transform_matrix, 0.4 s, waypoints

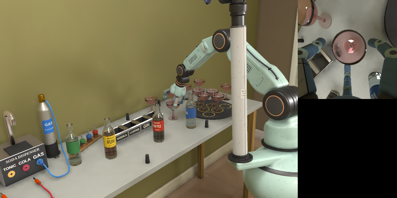R 637 264 103, 38 19 -90, -61 -68 -41, 93, tips 0 -63 146, 51 30 147, -36 21 147. Base. Camera -996 697 776, 92 -16 -35, -19 -98 -6
matrix: 0.693 -0.610 0.384 0.637 -0.706 -0.681 0.193 0.264 0.144 -0.405 -0.903 0.103; gripper: 0.093; thumb: 0.000 -0.063 0.146; index: 0.051 0.030 0.147; middle: -0.036 0.021 0.147
base: 0.000 0.000 0.000

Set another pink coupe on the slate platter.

matrix: 0.692 -0.609 0.388 0.649 -0.707 -0.680 0.195 0.270 0.145 -0.409 -0.901 0.075; index: 0.052 0.030 0.147; middle: -0.035 0.021 0.147
